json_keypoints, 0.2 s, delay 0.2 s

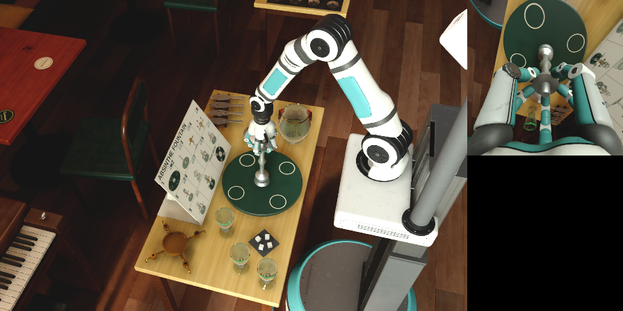R 475 -154 240, 0 0 -100, 90 -44 0, 42, tips 0 -29 146, 28 -9 146, 18 23 146, -16 24 146, -27 -8 146. Base. Camera 204 952 1609, 21 -59 -78, -96 -27 -5
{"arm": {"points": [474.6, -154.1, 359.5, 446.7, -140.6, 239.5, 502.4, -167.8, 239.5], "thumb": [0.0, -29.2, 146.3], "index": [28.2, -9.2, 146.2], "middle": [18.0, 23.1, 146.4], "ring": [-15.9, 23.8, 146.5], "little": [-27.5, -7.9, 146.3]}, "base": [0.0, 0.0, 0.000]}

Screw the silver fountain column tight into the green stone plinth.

{"arm": {"points": [474.0, -154.5, 359.7, 467.4, -131.3, 239.8, 478.8, -176.8, 239.5], "thumb": [0.0, -18.8, 141.2], "index": [12.5, -4.4, 139.0], "middle": [8.6, 9.6, 139.4], "ring": [-7.6, 10.0, 139.6], "little": [-13.0, -4.4, 139.5]}, "base": [0.0, 0.1, 0.000]}
